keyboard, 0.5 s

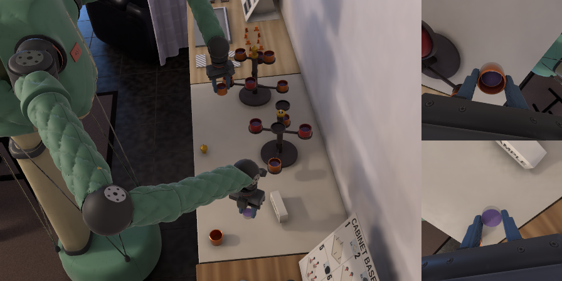R 22 1303 910, 0 100 0, 88 0 -48, 36. L -54 1259 1528, 0 100 0, -95 0 -32, 47. Base. Camera 1397, -6 72 69, 100 8 0

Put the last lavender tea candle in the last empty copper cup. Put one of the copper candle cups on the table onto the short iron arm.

R> a92 f11 s52 x35 L> d76 r66 s67 x10
